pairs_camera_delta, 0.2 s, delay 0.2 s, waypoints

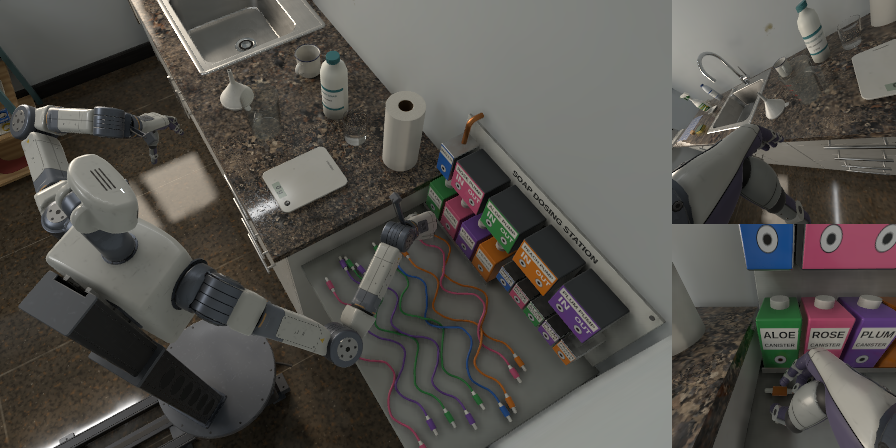R 247 -20 1538, -9 -10 99, 98 -20 7, 15, tips 15 25 124, 15 68 126, 6 43 74, -10 40 66, -22 39 60. L -482 -224 1425, 4 50 87, -47 78 -42, 96, tips 15 12 123, 21 -106 124, 4 -106 125, -13 -107 122, -28 -104 102. Base. Camera 1375, -4 -50 -87

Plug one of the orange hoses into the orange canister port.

R: position x=+3 y=+2 z=+4 rotation rx=-0.5 ry=+0.1 rz=+0.1 thumb thumb_x=+1 thumb_y=+0 thumb_z=+0 index index_x=+0 index_y=+0 index_z=+0 middle middle_x=+0 middle_y=+0 middle_z=+0 ring ring_x=+0 ring_y=+0 ring_z=+0 little little_x=+0 little_y=+0 little_z=+0 | L: position x=+0 y=-1 z=+0 | base forward=+0 left=+0 turn_left=+0.0
